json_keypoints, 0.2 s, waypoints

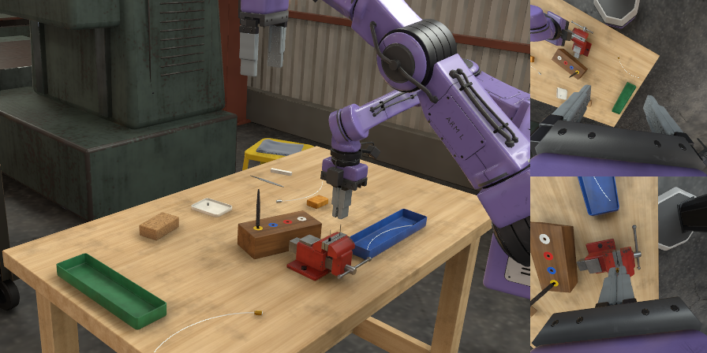R 476 -131 983, 0 0 -100, -96 27 0, 5. L 568 121 1349, 0 0 -100, 0 100 0, 94. Base. Camera 78 1104 1559, 40 -84 -36, -89 -45 5
{"right": {"points": [476.0, -130.6, 1102.6, 487.7, -134.3, 982.6, 463.6, -127.5, 982.7]}, "left": {"points": [568.0, 120.6, 1469.2, 568.1, 177.7, 1349.2, 568.1, 63.7, 1349.2]}, "base": [0.0, 0.0, 0.000]}

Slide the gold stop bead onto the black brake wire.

{"right": {"points": [476.1, -130.7, 1096.5, 485.4, -133.6, 976.5, 466.2, -128.2, 976.5]}, "left": {"points": [568.2, 120.8, 1469.1, 568.3, 178.0, 1349.1, 568.3, 64.0, 1349.0]}, "base": [-0.1, 0.0, 0.000]}
